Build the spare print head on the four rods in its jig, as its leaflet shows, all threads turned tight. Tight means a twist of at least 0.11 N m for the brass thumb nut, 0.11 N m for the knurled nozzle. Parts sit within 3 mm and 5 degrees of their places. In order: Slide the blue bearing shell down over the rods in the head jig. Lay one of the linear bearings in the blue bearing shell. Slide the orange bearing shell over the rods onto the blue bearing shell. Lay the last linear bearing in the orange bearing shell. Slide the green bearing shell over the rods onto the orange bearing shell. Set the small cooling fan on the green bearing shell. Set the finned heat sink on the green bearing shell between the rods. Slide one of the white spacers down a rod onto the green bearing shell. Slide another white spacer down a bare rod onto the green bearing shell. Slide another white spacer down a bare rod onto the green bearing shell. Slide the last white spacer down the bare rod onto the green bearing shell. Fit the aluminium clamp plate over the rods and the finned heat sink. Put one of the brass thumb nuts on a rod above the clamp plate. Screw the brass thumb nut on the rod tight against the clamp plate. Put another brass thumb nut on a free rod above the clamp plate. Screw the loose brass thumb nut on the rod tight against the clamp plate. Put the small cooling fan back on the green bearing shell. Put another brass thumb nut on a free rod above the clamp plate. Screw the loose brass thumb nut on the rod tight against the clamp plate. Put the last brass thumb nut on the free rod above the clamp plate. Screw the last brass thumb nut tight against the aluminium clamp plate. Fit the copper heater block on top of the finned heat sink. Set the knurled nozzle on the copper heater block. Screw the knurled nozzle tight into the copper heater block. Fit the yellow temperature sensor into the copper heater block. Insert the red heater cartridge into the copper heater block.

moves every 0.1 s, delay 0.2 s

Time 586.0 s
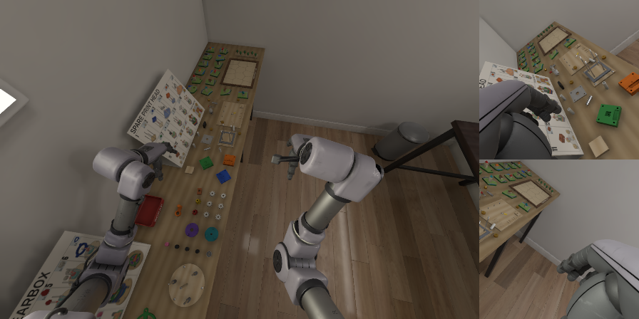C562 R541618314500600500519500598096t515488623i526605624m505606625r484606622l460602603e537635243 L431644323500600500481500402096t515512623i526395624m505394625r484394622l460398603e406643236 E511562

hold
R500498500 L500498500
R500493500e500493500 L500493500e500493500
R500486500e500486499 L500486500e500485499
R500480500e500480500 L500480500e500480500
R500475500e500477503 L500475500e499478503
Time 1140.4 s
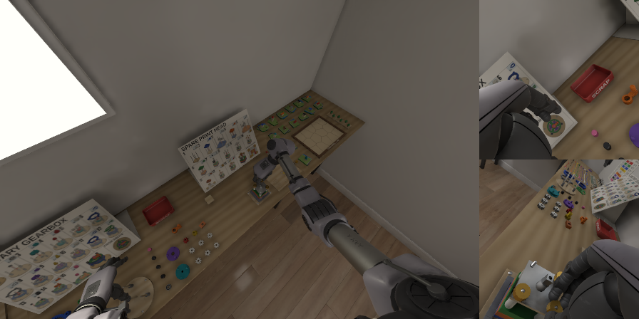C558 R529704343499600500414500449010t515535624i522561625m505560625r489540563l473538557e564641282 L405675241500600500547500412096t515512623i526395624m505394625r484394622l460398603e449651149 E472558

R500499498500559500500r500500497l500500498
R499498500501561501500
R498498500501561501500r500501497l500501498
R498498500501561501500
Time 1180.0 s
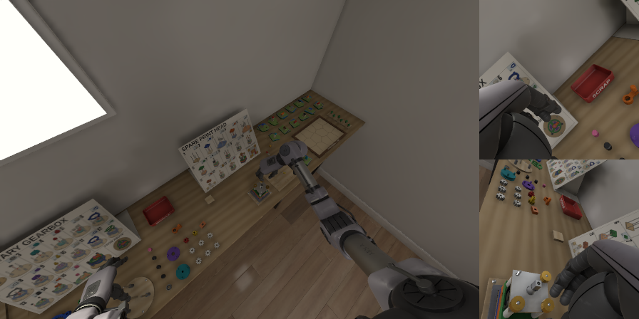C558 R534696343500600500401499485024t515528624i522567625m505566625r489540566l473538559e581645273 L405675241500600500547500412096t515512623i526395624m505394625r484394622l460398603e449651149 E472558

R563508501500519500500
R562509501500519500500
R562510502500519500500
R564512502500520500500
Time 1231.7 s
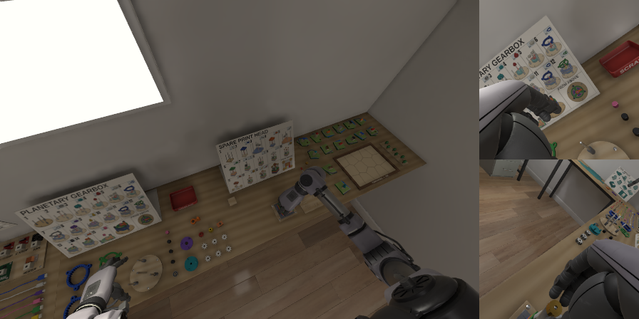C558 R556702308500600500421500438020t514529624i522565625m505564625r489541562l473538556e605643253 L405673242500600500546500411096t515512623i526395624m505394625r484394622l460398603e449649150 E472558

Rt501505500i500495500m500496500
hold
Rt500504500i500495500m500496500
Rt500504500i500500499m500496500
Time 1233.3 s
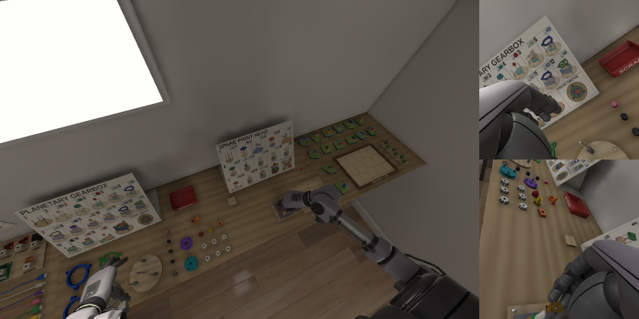C558 R556702307501600499406501534010t515535624i522560625m505560625r489541559l473538554e619636234 L405673242500600500546500411096t515512623i526395624m505394625r484394622l460398603e449649150 E472558

R498500501502536500500
R500500500501514499500
hold
Rt502510497i500495498m500496498r500501499l500501499
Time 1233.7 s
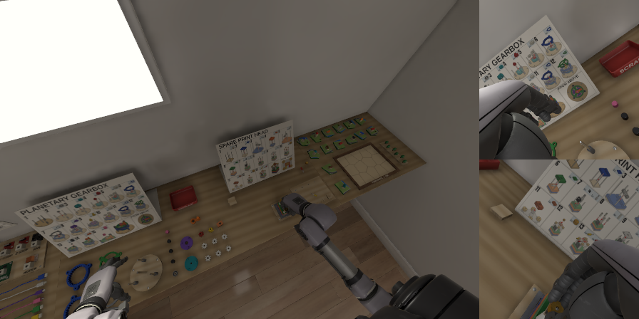C558 R557703302499600499453500588010t515535624i521559625m505560625r488542557l472539551e604645208 L407674237500600500546500411096t515512623i526395624m505394625r484394622l460398603e451650145 E472558

R500500500501499500500t501508498i500496499m500497499
R500500500501494500500t500503500i500499500m500499500r500500501l500500501
R500500500500486500500t500500499i500501500m500501500r500499501l500499501
R501499500499469500500t500499500
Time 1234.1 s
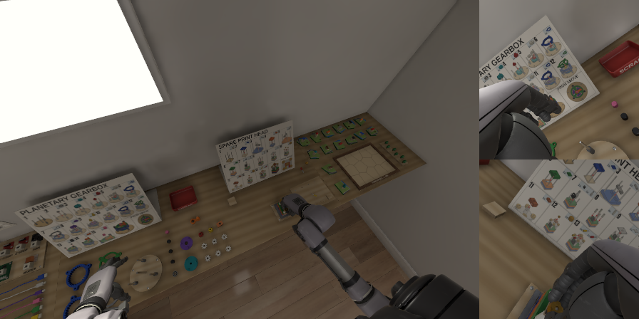C558 R555703307500600500456500590010t515534624i522559625m505560625r488543556l472540551e601646213 L405673242500600500546500411096t515512623i526395624m505394625r484394622l460398603e449649150 E472558

R501498500499453500500i500501500m500501500
R502497501500445500500t500499500m500501500
R501498501500442501500t500497500i500503500m500503500
R500498500499444501500i500504500
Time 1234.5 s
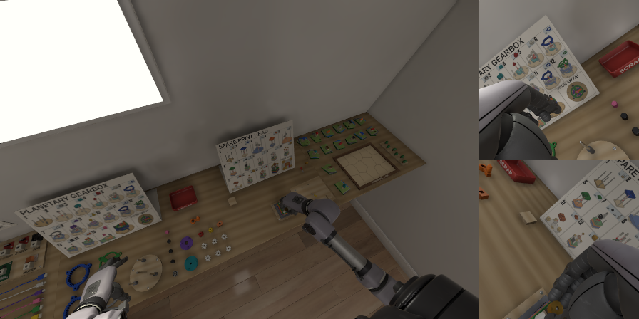C558 R555702307500600500429500571013t515533624i522561625m505561625r488542557l472539552e614640224 L405673242500600500546500411096t515512623i526395624m505394625r484394622l460398603e449649150 E472558

R500498500499444501500t500498500
R500501501499444501500t500499500r500499504l500499503
R501502502499446500500t500499500r500499505l500499505
R500501501499466500500r500499506
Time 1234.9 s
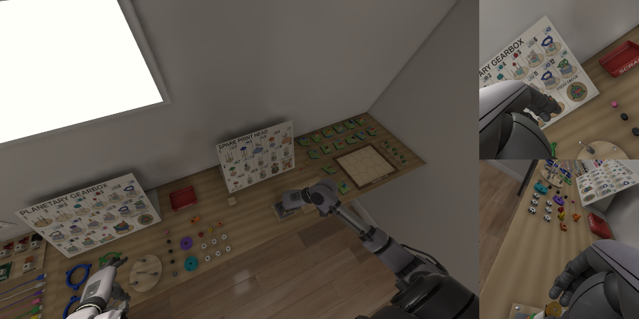C558 R556702307501600501401501485020t515530624i522565626m505564625r488542557l472539552e618636245 L405673242500600500546500411096t515512623i526395624m505394625r484394622l460398603e449649150 E472558

R500500500499487500500r500499505l500499504
Rr500499504l500499503
Rm500501500
Rt500501500i500497499m500499500l500500501
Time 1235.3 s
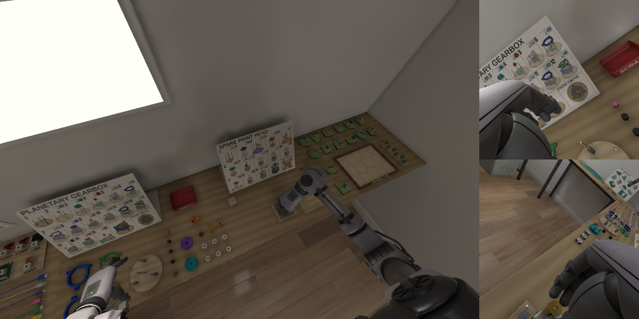C558 R558703302499600501421500438021t515529624i522565626m505564625r489540564l473538557e607643247 L407674237500600500546500411096t515512623i526395624m505394625r484394622l460398603e451650145 E472558

Rt500504500i499493499m500495500l500500501
Ri499494500
Rt500504500i500496500m500495500
Rt500504500i500501500m500499500
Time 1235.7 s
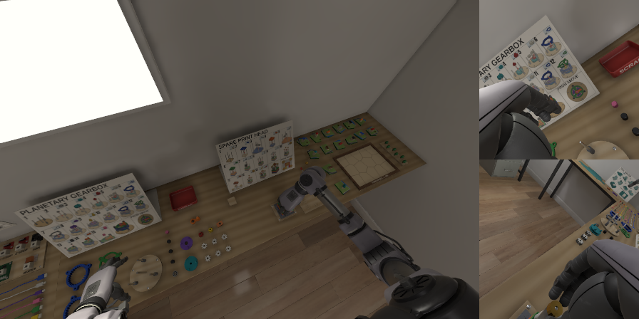C558 R556702308500600500421500438017t515530624i522562625m505563625r489540566l473537559e605643253 L405673242500600500546500411096t515512623i526395624m505394625r484394622l460398603e449649150 E472558

Rt500503499i500498499m500499499
Rt501507498i500495499m500496498r500501498l500500498
Rt501512496i499492498m500493497r500500497
R500500500500504500500r500500497l500500497
R500500500500524499500t501512496i499492497m500493497r500500497
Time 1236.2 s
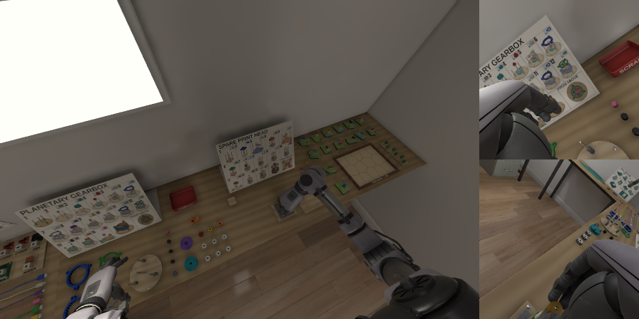C558 R556702308500600500421500438011t515534624i522560625m505560625r489540565l473537559e605643253 L405673242500600500546500411096t515512623i526395624m505394625r484394622l460398603e449649150 E472558

R499500499500547499500r500500497l500500498
R499499499500558500500t502512496m500494498r500500497l500500498
R498499499501561501500r500501497l500500498
R498499500501560501500
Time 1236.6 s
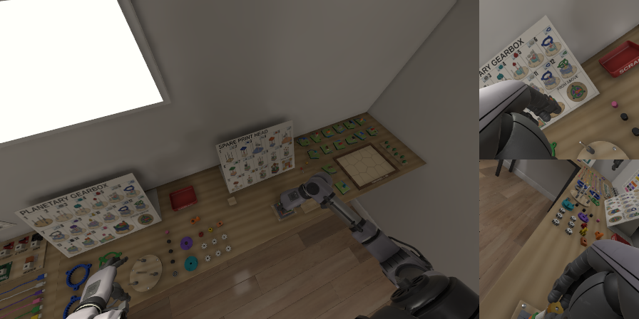C558 R556702307501600499402501480010t514534624i521558625m505559625r489540561l473537556e613639248 L405673242500600500546500411096t515512623i526395624m505394625r484394622l460398603e449649150 E472558

R499499500501560501500r500501498l500501498
R499500501502561500500
R499501500502557500500i500495498m500493497r500501498l500501498
R498501500501536500500
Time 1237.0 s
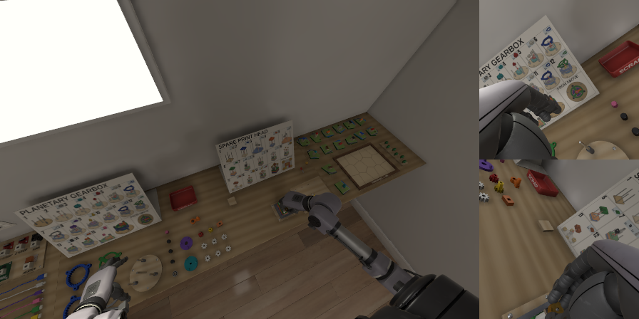C558 R556702307500600499422501563009t515534624i521558625m505560625r488541558l473538553e617638228 L405673242500600500546500411096t515512623i526395624m505394625r484394622l460398603e449649150 E472558

R500500500501514499500
Ri500495499r500501500l500501499
hold
Rt501508498i500497499m500495498r500501500l500501499
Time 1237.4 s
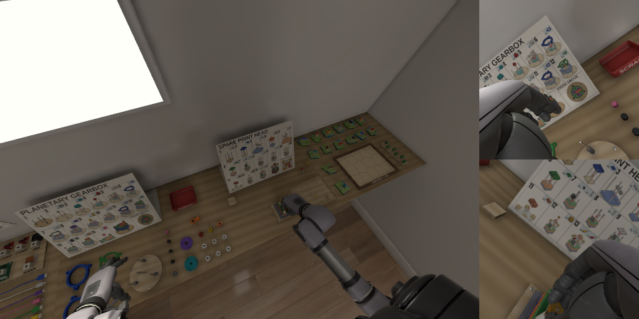C558 R555702307500600500456500590009t515534624i521557625m505559625r488542556l473539552e601646213 L405673243500600500546500411096t515512623i526395624m505394625r484394622l460398603e449649150 E472558

R500500501500497500500t501504499i500498499m500498499
R500500500500491500500t500501500i500500499m500499500r500499500l500499501
R501499500500478500500t500500499i500501500m500501500r500499500l500499501
R501498500500460500500i500501500
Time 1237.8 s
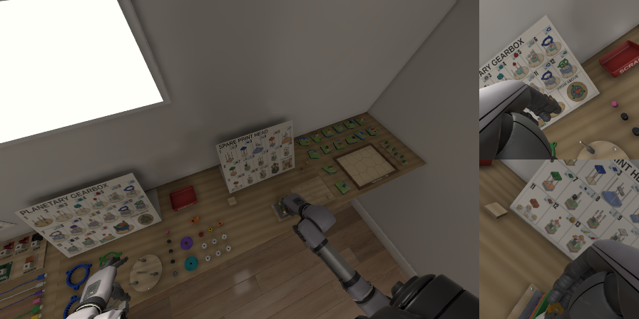C558 R555703307500600500453500588010t515533624i521558625m505560625r488543556l472540551e601646213 L405673242500600500546500411096t515512623i526395624m505394625r484394622l460398603e449649150 E472558

R502498501499447500500t500499500i500501500m500501500
R501498501499444500500i500501500m500501500
R500498501499443501500t500497500i500503500m500503500
R500498500499443501500
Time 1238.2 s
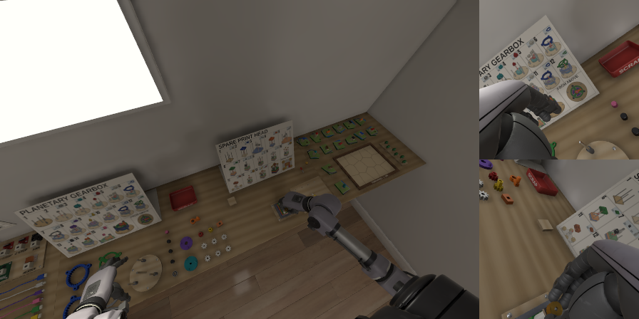C558 R556702307501600500411501546014t515532624i522561625m505561625r488542556l473539552e616638227 L405673243500600500546500411096t515512623i526395624m505394625r484394622l460398603e449649150 E472558

R501499501499443501500
R501502501499443501500i500502500m500502500r500499504l500499503
R500502501499455501500r500499505l500499505
R499501501499477500500t500500501r500499505l500499505
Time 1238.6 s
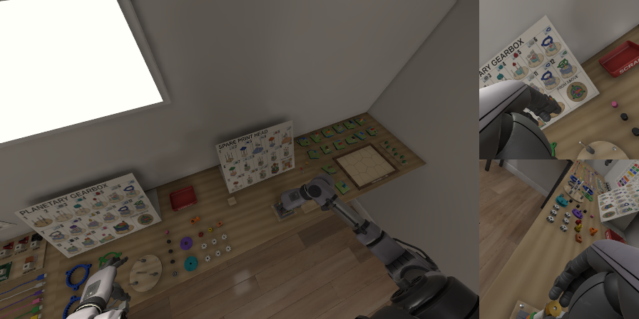C558 R556702308500600501407501464019t515529624i522563625m505564625r488542556l473539552e615638247 L405673242500600500547500411096t515512623i526395624m505394625r484394622l460398603e449649150 E472558

Ri500501500r500499505l500500504
Rr500499505l500500503
R500500500
Rt500504500i500497500m500496500
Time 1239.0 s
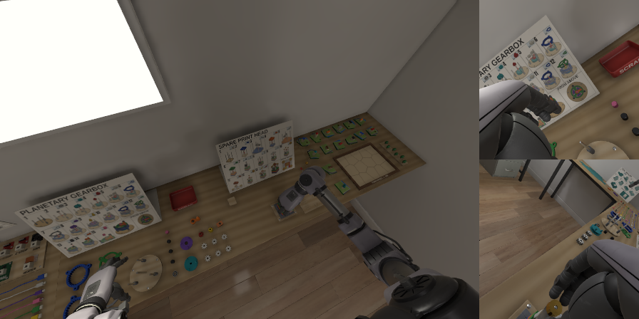C558 R556703308500600500422500438021t515529624i522565625m505565625r489540563l473538558e605643253 L405673242500600500546500411096t515512623i526395624m505394625r484394622l460398603e449649151 E472558

Rt500506500i500496500m500495500
Ri500496500m500494500
Rt500505500i500496500m500494500
Rt500500499i500501500m500494500
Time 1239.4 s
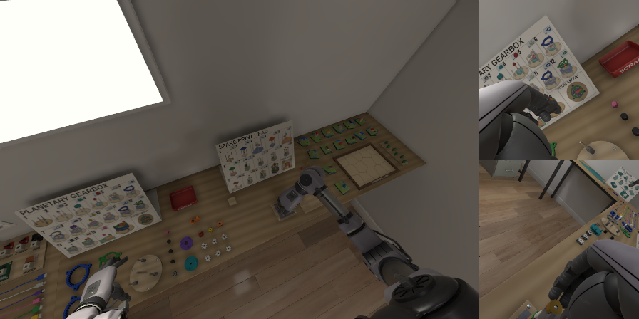C558 R556703308500600500422500438014t515533625i522562625m505561626r489540566l473538559e605643253 L405673242500600500546500411096t515512623i526395624m505394625r484394622l460398603e449649150 E472558

Rt501506498i500498499m500498498
Rt501511496i500496498m500497497r500500498l500500498
Rr500500497
R500499499500513500500m500496498r500500497l500500497
R499499499500537500500i500496499r500500497
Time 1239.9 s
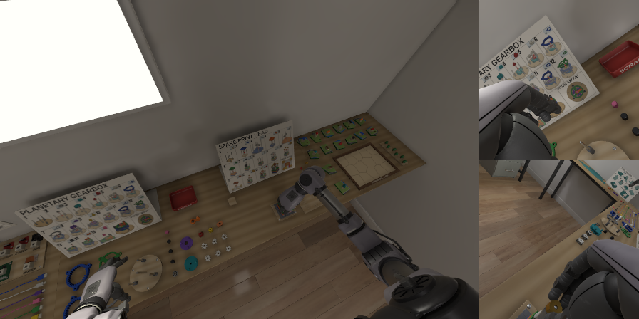C558 R556703308500600500422500438011t515534624i522561625m505559625r489540565l473538559e605643253 L405673242500600500546500411096t515512623i526395624m505394625r484394622l460398603e449649150 E472558

R499498498500554500500i500495499r500500497l500500498
R498498498500561500500t502511497i500494499m500495498r500500497l500500498
R498498499501561501500t502512496r500501497l500500498
R498498499501560501500t502513496i499494498m500494498r500501497l500501498
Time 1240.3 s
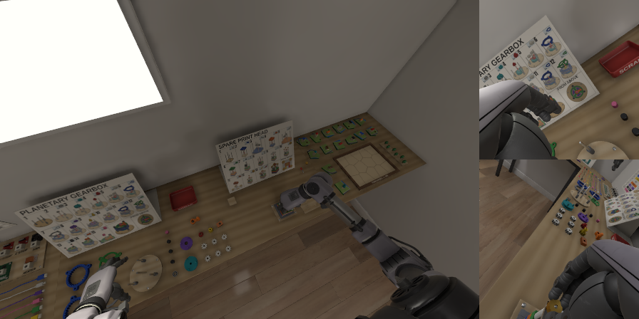C558 R556703308501600500402501479010t514535624i522561625m505559625r489540561l473538556e615638246 L405673242500600500546500411096t515512623i526395624m505394625r484394622l460398603e449649150 E472558

R498499500501561501500l500501498
R498500500502560500500r500501498l500501498
R498500500502547500500t503513496l500501498
R498500500501524500500
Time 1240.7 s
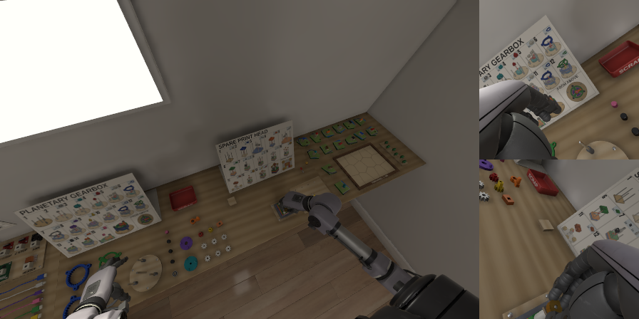C558 R556702307500600498422501563009t514535624i522561625m505558625r488541557l473539553e614639225 L405673242500600500546500411096t515512623i526395624m505394625r484394622l460398603e449649150 E472558

hold
hold
hold
R499500500500494500500t501509497i500496498m500497498r500501500
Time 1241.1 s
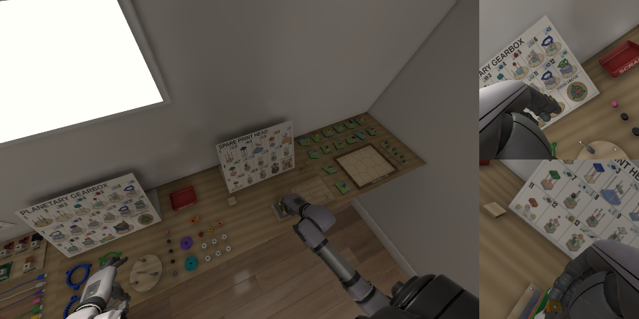C558 R555702307500600500456500590009t515535624i522561625m505558625r488542556l472540551e601646213 L405673243500600500546500411096t515512623i526395624m505394625r484394622l460398603e449649150 E472558

R500499499500485500500t500503500i500499500m500499500r500501500
R501498500500469500500t500499500i500501500m500501500r500499500
R501498500500453500500r500499500
R501497501500445500500t500499500m500501500
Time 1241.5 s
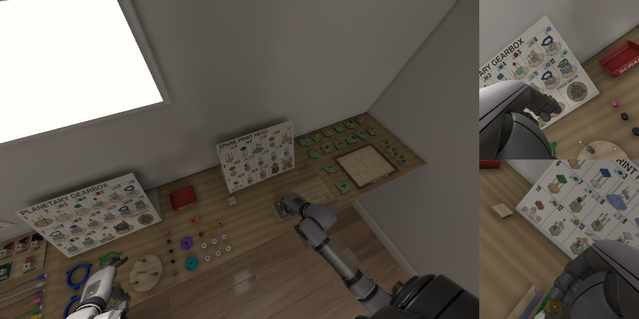C558 R555702307500600500447500585010t515535624i522562625m505558625r488543556l472540551e604644215 L405673242500600500546500411096t515512623i526395624m505394625r484394622l460398603e449649150 E472558

R501498500500443501500t500499500i500501500m500501500
R500499500499444501500t500497500i500503500m500503500
R500499501499442501500t500497499m500504499
R501500501499443501500i500501500
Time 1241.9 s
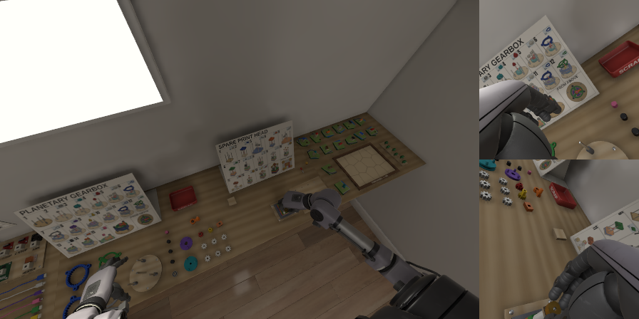C558 R556702307501600501404501527014t515532625i522563625m505560625r488542556l472540551e620636235 L405673242500600500546500411096t515512623i526395624m505394625r484394622l460398603e449649150 E472558

R502502501499447500500m500503500r500499505l500499504
R501502501499466500500t500499500
Rt500499501r500499506l500499505
R501500499499497499500r500499505l500499504
